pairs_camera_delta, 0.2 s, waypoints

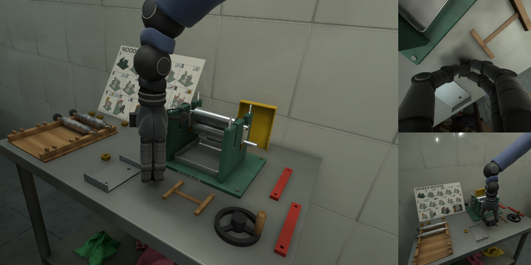R -120 95 615, -9 91 41, 23 42 -88, 18, tips 0 -21 176, 15 20 178, -15 19 178. Camera 1193, 8 -91 -42

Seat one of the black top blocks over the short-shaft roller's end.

position x=+17 y=-85 z=-28 rotation rx=-1.0 ry=+7.5 rz=+3.5 grip=-14 thumb thumb_x=+0 thumb_y=+16 thumb_z=-7 index index_x=+0 index_y=-14 index_z=-5 middle middle_x=+0 middle_y=-14 middle_z=-5
